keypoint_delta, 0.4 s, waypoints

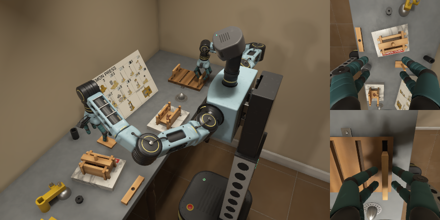R 237 1047 1497, 0 100 0, 88 0 -48, 28, tips 19 -22 131, 19 22 131, -19 22 131, -19 -23 131. L -291 830 783, 0 100 0, -87 0 49, 70, tips 19 43 131, 19 -43 131, -19 -43 131, -19 43 131. Base. Camera 1113, -1 67 74, 100 1 0

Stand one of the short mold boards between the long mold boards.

R500500500508501496492501505t500504500i500495500m500495500r500505500 L500500500504500498496500502t500500500m500500500r500500500 B500500500
